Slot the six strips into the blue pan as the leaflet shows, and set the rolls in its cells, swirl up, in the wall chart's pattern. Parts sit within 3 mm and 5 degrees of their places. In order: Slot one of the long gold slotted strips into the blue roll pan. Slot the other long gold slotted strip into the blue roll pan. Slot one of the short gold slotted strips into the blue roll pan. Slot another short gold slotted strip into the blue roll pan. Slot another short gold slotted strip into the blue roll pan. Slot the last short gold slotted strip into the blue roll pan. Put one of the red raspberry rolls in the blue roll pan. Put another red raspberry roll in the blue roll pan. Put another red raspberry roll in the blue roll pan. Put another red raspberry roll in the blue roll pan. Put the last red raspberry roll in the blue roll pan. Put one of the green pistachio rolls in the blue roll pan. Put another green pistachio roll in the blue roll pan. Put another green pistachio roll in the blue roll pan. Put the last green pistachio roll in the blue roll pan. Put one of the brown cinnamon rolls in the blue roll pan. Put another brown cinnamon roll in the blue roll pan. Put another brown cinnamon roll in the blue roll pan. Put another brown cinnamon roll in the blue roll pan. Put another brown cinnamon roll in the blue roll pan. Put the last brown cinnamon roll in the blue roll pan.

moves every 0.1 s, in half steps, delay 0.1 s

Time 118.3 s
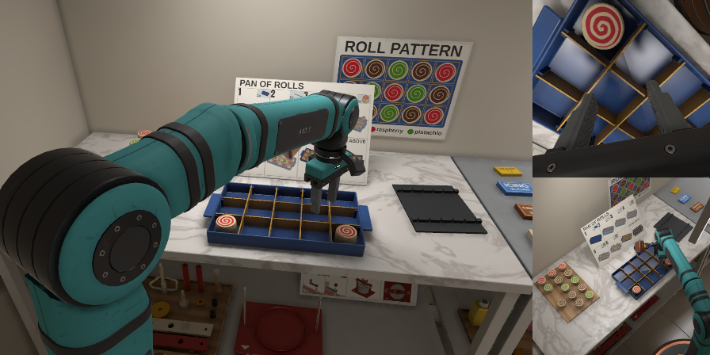C532 R534630432501600500433500425055

R397502584500470500500
R397502587502468501500
R397502587502468501500
R399502585502470501500
R400502586502470501500
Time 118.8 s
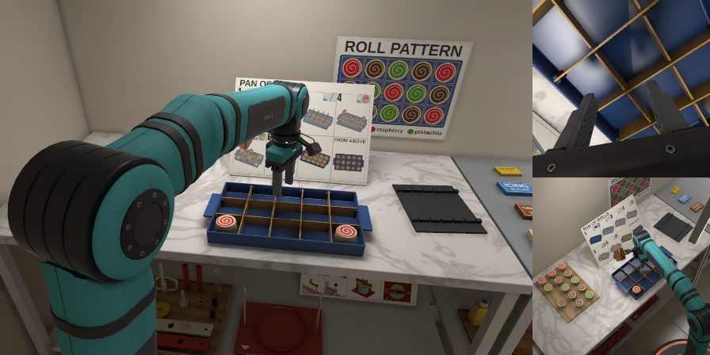C532 R511631451501600500454500411055

R400502586502470501500
R401502589502470501500
R401502589500470500500
R402502590500472500500
R404502592500472503500
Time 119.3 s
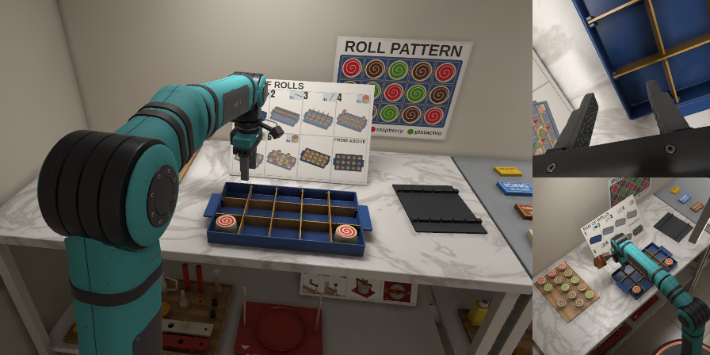C532 R488632471501600500476500403055

R404502592500472503500
R405504593502470501500
R405504593502470501500
R406502591502472501500
R408500593502472501500
